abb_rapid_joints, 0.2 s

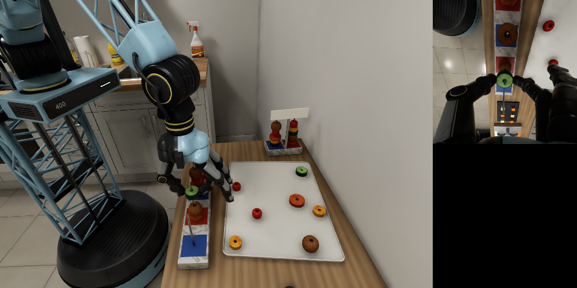R joints 23 41 11 105 -12 36 -25, 691 -162 139, -1 0 -100, 94 34 -1, 32, tips 0 -29 176, 30 95 176, 0 26 177, -30 94 176. Torso joints 579. Camera 922 -511 546, -33 76 -56, 93 35 -7
MoveAbsJ [22.7,40.9,10.9,105.0,-12.2,35.7,-24.6], vmax, fine, tool0;
g_MoveTo 31.6;
Set_thumb [0.0,-28.9,175.5];
Set_index [30.3,94.7,176.4];
Set_middle [0.0,26.0,177.3];
Set_ring [-30.3,94.5,175.8];
Set_torso [578.7];

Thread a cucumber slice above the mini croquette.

MoveAbsJ [22.7,43.7,10.9,105.1,-14.0,32.8,-23.0], vmax, fine, tool0;
g_MoveTo 16.9;
Set_thumb [0.0,-21.8,173.6];
Set_index [30.3,94.9,176.5];
Set_middle [0.0,15.0,174.3];
Set_ring [-30.3,94.6,175.7];
